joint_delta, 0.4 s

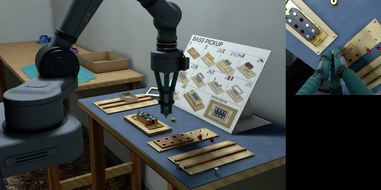R joints -52 58 23 112 -14 52 72, 488 87 85, 0 0 -100, 100 -3 0, 8. Torso joints 732. Base. Camera -104 -839 493, 46 83 -31, 88 -48 -1

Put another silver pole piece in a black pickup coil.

R417468499517507483617492 B500500500
